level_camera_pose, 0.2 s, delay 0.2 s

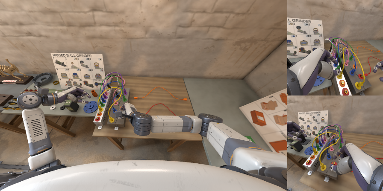R -139 507 265, -66 75 6, 4 -4 100, 10, tips 15 29 125, 16 65 125, 6 43 74, -10 40 66, -21 39 60. L -337 463 339, 70 71 0, -4 4 -100, 10, tips 15 -29 124, 15 -65 125, 6 -44 74, -10 -40 66, -21 -39 59. Base. Head 0 52. Camera 655, 0 78 62, 100 0 0
R465627316434575506504496600010t500500500i500500500m500500500r500500500l500500500 L416616335570571500496504400010t500500500i500500500m500500500r500500500l500500500 B500500500 E500500

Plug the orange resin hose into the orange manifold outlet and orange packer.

R489620316457590505504496600010l501500499 L422601338547588501495503400011i500499500r500499500 E499500
